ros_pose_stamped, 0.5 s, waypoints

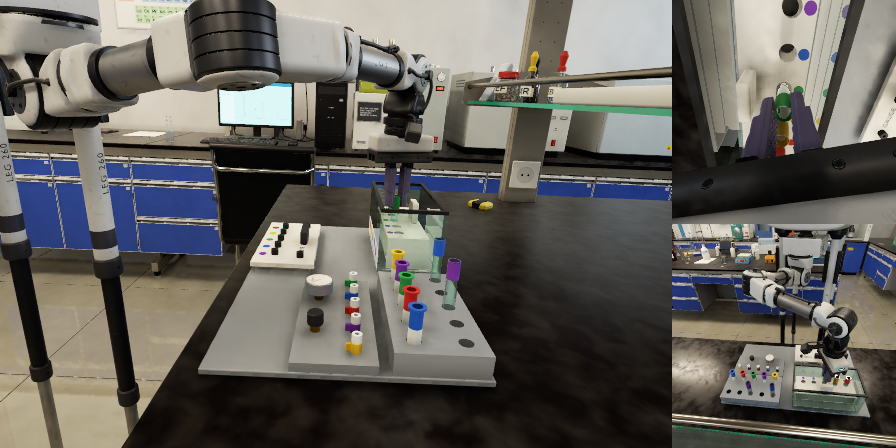R 723 270 117, 0 0 -100, -82 -58 0, 14. Base. Camera 845 -494 302, -29 91 -30, 95 31 4
pose: {position: {x: 0.7226, y: 0.2704, z: 0.1172}, orientation: {x: -0.888, y: 0.459, z: 0.003, w: 0.001}}
gripper: {position: 0.0144}
base: {forward: 0.0000, left: 0.0000, turn_left: 0.000}

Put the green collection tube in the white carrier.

pose: {position: {x: 0.7217, y: 0.2702, z: 0.1088}, orientation: {x: -0.888, y: 0.459, z: 0.003, w: 0.001}}
gripper: {position: 0.0294}
base: {forward: -0.0002, left: -0.0001, turn_left: 0.000}
